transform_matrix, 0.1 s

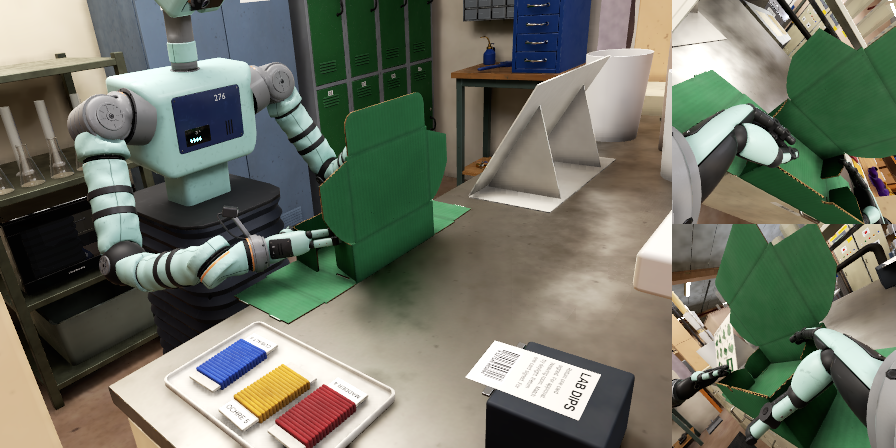R 522 -87 67, -17 98 -13, 98 19 12, 81, tips 13 -26 94, 18 102 96, 8 107 94. L 507 108 87, 33 -94 -9, -87 -34 36, 2, tips 13 -31 105, 18 -48 106, 4 -44 104. Base. Camera 1176 -693 456, -65 65 -39, 73 68 -9
right matrix: -0.136 0.975 -0.173 0.522 0.103 0.188 0.977 -0.087 0.985 0.115 -0.126 0.067; gripper: 0.081; thumb: 0.013 -0.026 0.094; index: 0.018 0.102 0.096; middle: 0.008 0.107 0.094
left matrix: 0.372 -0.868 0.329 0.507 0.041 -0.338 -0.940 0.108 0.928 0.363 -0.090 0.087; gripper: 0.002; thumb: 0.013 -0.031 0.105; index: 0.018 -0.048 0.106; middle: 0.004 -0.044 0.104
base: 0.000 0.000 0.000

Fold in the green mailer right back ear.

right matrix: -0.115 0.981 -0.158 0.525 0.104 0.170 0.980 -0.086 0.988 0.096 -0.122 0.065; thumb: 0.013 -0.013 0.101; index: 0.017 0.094 0.099; middle: 0.004 0.099 0.097
left matrix: 0.386 -0.863 0.326 0.508 0.043 -0.337 -0.941 0.106 0.922 0.377 -0.093 0.080; gripper: 0.010; middle: 0.001 -0.060 0.109
